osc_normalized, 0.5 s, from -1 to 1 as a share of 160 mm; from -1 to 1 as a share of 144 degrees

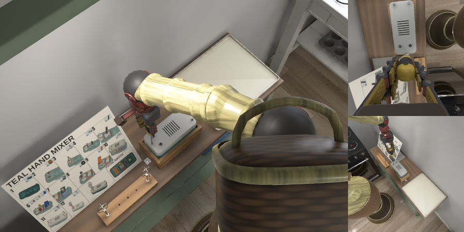R 439 264 310, 2 -3 -100, -94 -33 -1, 31. Base. Camera -38 339 1439, 39 -13 -91, -33 -94 -1

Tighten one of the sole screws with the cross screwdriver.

[-0.005, -0.019, 0.001, -0.004, -0.003, 0.441, 0.68, 0.000, 0.000, 0.000]
